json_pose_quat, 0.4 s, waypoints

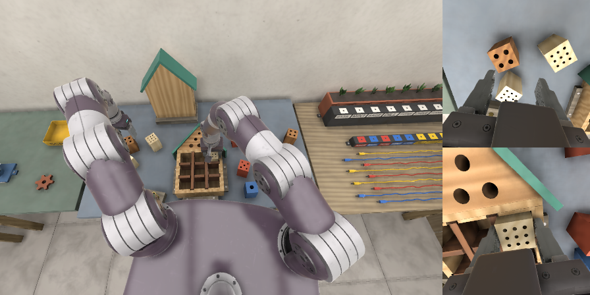R 436 96 907, 0 0 -100, 16 -99 0, 55. L 462 492 977, 0 0 -100, -1 -100 0, 65. Base. Camera 9 11 1751, 49 5 -87, 11 -99 0
{"right": {"position": [0.436, 0.096, 0.907], "rotation": [0.000, 0.997, 0.082, 0.000], "gripper": 0.055}, "left": {"position": [0.462, 0.492, 0.977], "rotation": [0.001, 1.000, -0.004, -0.001], "gripper": 0.065}, "base": [0.000, 0.000, 0.000]}

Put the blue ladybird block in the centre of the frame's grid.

{"right": {"position": [0.435, 0.095, 0.922], "rotation": [-0.001, 0.997, 0.082, 0.000]}, "left": {"position": [0.462, 0.493, 0.977]}}
